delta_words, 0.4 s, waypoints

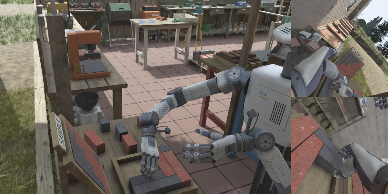R 32 776 836, -29 90 -32, 35 -21 -91, 61, tips 15 10 124, 21 89 125, 4 83 125, -13 83 121, -27 86 110. L 176 510 700, -84 16 52, 52 -3 85, 96, tips 15 12 123, 21 -106 124, 4 -106 125, -13 -107 122, -28 -104 102. Base. Camera 887, 2 45 89, 100 -4 0

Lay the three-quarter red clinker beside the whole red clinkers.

R left 86 up 21 away 118 tipaway 4 cw 26 tipleft 2 close 1t500499500i500495500m500500500r501501500l500501500 L away 1 B500500500
